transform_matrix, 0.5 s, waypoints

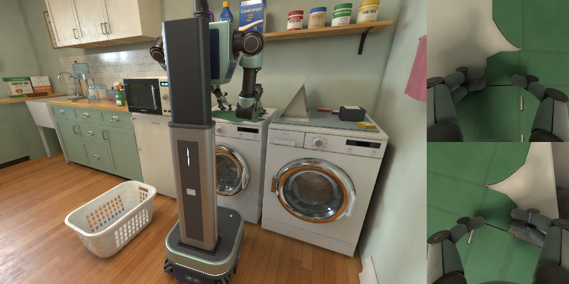R 563 -195 860, 50 5 -86, -14 -98 -13, 40, tips 0 -29 129, 12 28 130, -12 28 130. L 702 60 860, 36 -36 -86, -52 -85 13, 40, tips 0 29 130, 12 -28 130, -12 -28 130. Base. Camera -901 -397 1195, 88 33 -35, 34 -94 -3
right matrix: 0.854 -0.141 0.501 0.563 -0.189 -0.981 0.045 -0.195 0.485 -0.133 -0.864 0.860; gripper: 0.040; thumb: 0.000 -0.029 0.129; index: 0.012 0.028 0.130; middle: -0.012 0.028 0.130
left matrix: 0.775 -0.517 0.363 0.702 -0.397 -0.846 -0.356 0.060 0.491 0.132 -0.861 0.860; gripper: 0.040; thumb: 0.000 0.029 0.130; index: 0.012 -0.028 0.130; middle: -0.012 -0.028 0.130
base: 0.000 0.000 0.000

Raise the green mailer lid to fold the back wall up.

right matrix: 0.866 -0.020 0.499 0.583 -0.124 -0.976 0.177 -0.179 0.484 -0.215 -0.848 0.861; index: 0.012 0.027 0.131; middle: -0.012 0.028 0.131
left matrix: 0.811 -0.470 0.350 0.640 -0.327 -0.859 -0.394 0.100 0.486 0.205 -0.850 0.860; thumb: 0.000 0.029 0.129; index: 0.012 -0.028 0.131; middle: -0.012 -0.027 0.131
